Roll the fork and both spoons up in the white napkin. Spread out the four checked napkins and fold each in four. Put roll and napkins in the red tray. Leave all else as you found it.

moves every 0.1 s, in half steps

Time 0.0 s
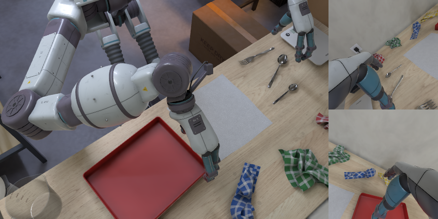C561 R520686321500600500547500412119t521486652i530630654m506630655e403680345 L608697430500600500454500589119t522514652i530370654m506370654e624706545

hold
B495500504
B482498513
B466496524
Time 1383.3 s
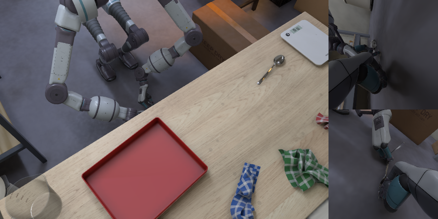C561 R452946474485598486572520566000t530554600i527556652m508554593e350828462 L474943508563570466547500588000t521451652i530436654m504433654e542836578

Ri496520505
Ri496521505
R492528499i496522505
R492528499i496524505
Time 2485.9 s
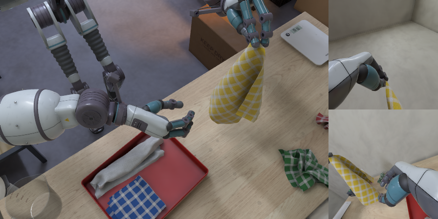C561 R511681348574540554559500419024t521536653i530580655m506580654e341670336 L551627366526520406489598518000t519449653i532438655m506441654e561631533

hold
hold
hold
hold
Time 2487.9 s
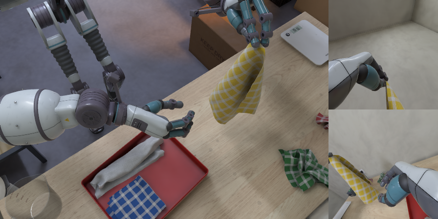C561 R511681348574540554559500419024t521536653i530580655m506580654e341670336 L551627366526520406489598518000t519449653i532438655m506441654e561631533

hold
hold
hold
hold
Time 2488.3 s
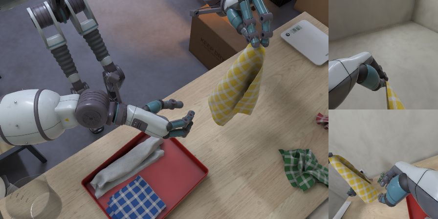C561 R511681348574540554559500419024t521536653i530580655m506580654e341670336 L551627366526520406489598518000t519449653i532438655m506441654e561631533

hold
hold
hold
hold
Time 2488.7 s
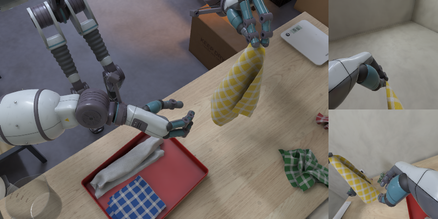C561 R511681348574540554559500419024t521536653i530580655m506580654e341670336 L551627366526520406489598518000t519449653i532438655m506441654e561631533

hold
hold
hold
hold
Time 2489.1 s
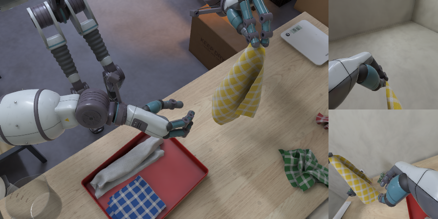C561 R511681348574540554559500419024t521536653i530580655m506580654e341670336 L551627366526520406489598518000t519449653i532438655m506441654e561631533

hold
hold
hold
hold
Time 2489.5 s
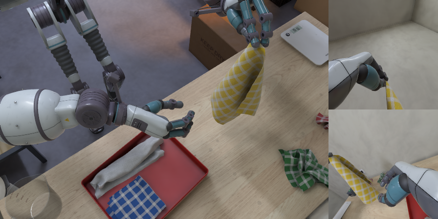C561 R511681348574540554559500419024t521536653i530580655m506580654e341670336 L551627366526520406489598518000t519449653i532438655m506441654e561631533

hold
hold
hold
hold
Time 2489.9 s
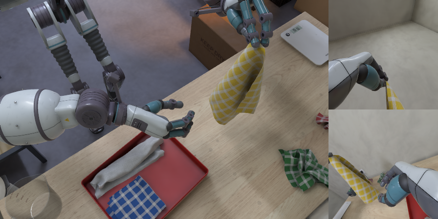C561 R511681348574540554559500419024t521536653i530580655m506580654e341670336 L551627366526520406489598518000t519449653i532438655m506441654e561631533

hold
hold
hold
R509500493t500501500i500499500m500499500
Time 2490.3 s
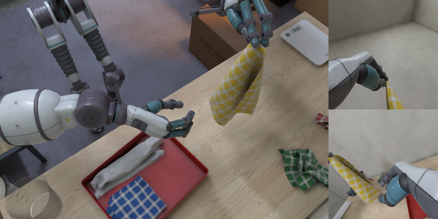C561 R511681348574540554559500419024t521536653i530580655m506580654e341670336 L551627366526520406489598518000t519449653i532438655m506441654e561631533

R519498486
R528498481502500498500
R534500479
R538502477502502498500
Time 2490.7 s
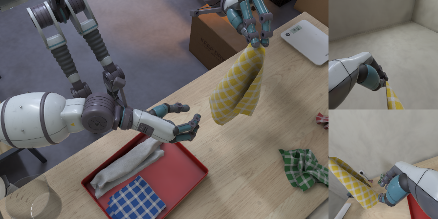C561 R515681345574539554559500419023t521536653i530579655m506579654e346669335 L551627366526520406489598518000t519449653i532438655m506441654e561631533

R542498478e539496496
R542498478502500496500e541492496
R546498480e540496498
R546502482502502496500e542500500
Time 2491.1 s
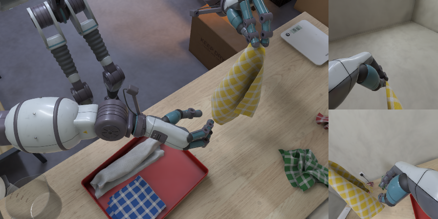C561 R525681340575537555559500420023t521536653i530579655m506579654e355668334 L551627366527520406489598518000t519449653i532438655m506441654e561631533

R544500486e542502500
R541498490500502496500
R539502496502500498500
R536502503502500496500
